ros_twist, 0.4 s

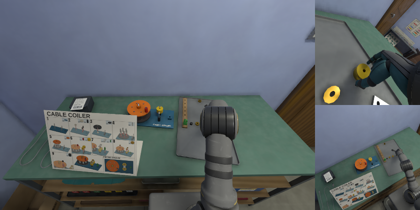R 540 -234 35, 16 5 -99, 26 -97 -1, 38, tips 13 4 104, 12 74 105, 5 37 62. Base. Camera 23 157 675, 74 -1 -68, -2 -100 0

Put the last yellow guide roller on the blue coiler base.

twist: {linear: {x: -0.001, y: -0.001, z: -0.003}, angular: {x: 0.00, y: 0.00, z: 0.00}}
gripper: {position: 0.039}
thumb: {thumb_x: 0.000, thumb_y: 0.000, thumb_z: 0.000}
index: {index_x: 0.000, index_y: 0.000, index_z: 0.000}
middle: {middle_x: 0.000, middle_y: 0.000, middle_z: 0.000}
cmd_vel: {linear: {x: 0.000, y: 0.000}, angular: {z: 0.000}}
